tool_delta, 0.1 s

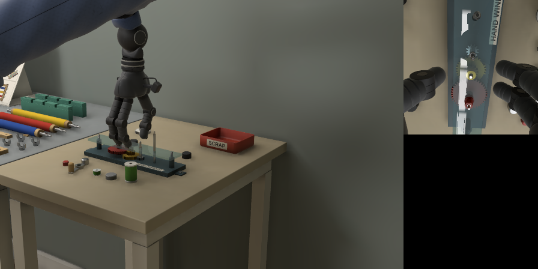R -173 432 1414, -1 100 0, -55 0 -84, 62, tips 0 -43 176, 15 41 178, -15 41 177. Base. Camera 506, 1 29 96, 100 -2 0

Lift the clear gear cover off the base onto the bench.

R500500503500500500501t500500500i500501500m500501500 B500500500
